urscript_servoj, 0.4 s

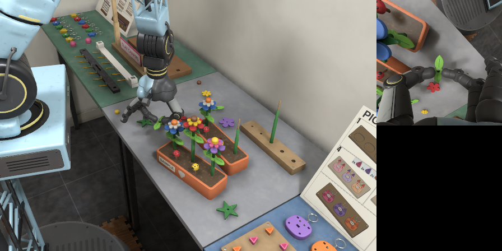R joints -13 30 12 141 -34 11 -88, 427 164 76, 0 0 -100, -82 57 0, 12, tips 0 -20 158, 30 109 168, 0 15 160, -30 110 169. Torso joints 498. Camera 276 -736 794, 21 75 -63, 97 -25 2
servoj([-0.2308, 0.5214, 0.2120, 2.4628, -0.5866, 0.1980, -1.5436])
rq_move(234)
set_thumb([0.000, -0.020, 0.158])
set_index([0.030, 0.109, 0.168])
set_middle([0.000, 0.015, 0.160])
set_ring([-0.030, 0.110, 0.169])
set_torso([0.498])

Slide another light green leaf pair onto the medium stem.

servoj([-0.0153, 0.3288, 0.4015, 2.4403, -0.2991, 0.4176, -1.7148])
rq_move(255)
set_thumb([0.000, -0.017, 0.156])
set_index([0.030, 0.101, 0.174])
set_middle([0.000, 0.010, 0.157])
set_ring([-0.030, 0.111, 0.168])
